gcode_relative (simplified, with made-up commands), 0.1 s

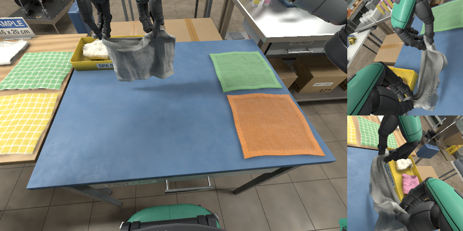R 596 14 1030, -1 0 -100, 70 72 -1, 4, tips 18 38 124, 20 59 126, 3 54 126, -13 48 122, -28 50 109. L 597 150 1033, 0 0 -100, -71 70 0, 4, tips 13 -33 125, 21 -51 126, 2 -52 126, -12 -48 122, -28 -85 110. Base. Head -5 47. Camera 140 -6 1266, 57 -5 -82, -8 -100 1

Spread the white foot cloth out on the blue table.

T1 G91 G1 X-3.2 Y0.6 Z-10.9 A0.0 B0.0 C0.0 S0.0
T2 G91 G1 X-2.9 Y0.7 Z-10.0 A0.0 B0.0 C0.0 S0.0
